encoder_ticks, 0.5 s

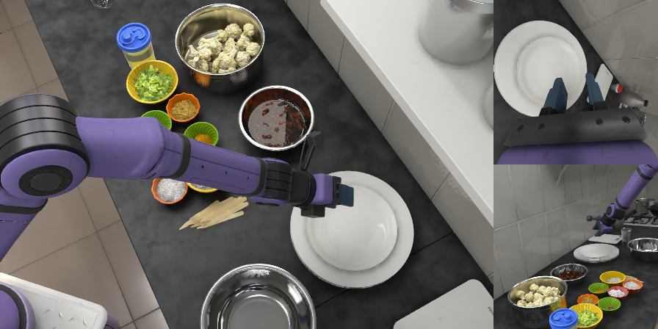R joints 46 38 -8 102 -145 9 -95, 673 -685 173, 33 -67 -67, 0 -71 71, 34. Camera 235 -675 1177, 41 17 -90, 30 -95 -4
2570,2486,1952,3208,399,2147,963,34

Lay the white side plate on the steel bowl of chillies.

2505,2601,1801,3054,430,2020,846,34
